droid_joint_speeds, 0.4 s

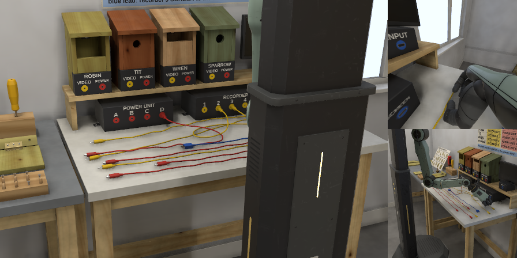R joints 44 3 97 -6 -54 54, 517 -388 23, 52 4 -85, 8 -100 0, 13, tips 22 34 129, 23 79 130, 8 53 89, -14 48 80. Torso joints 673. Base. Camera -976 626 630, 86 -36 -36, -38 -93 1

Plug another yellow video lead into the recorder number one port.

[-0.31, 0.05, 0.00, -0.81, -0.35, 1.11, 0.89, 0.000, 0.000, 0.000, 0.000, 0.000, 0.000, 0.000, 0.000, 0.000, 0.000, 0.000, 0.000, 0.000, 0.000, 0.000, 0.000]
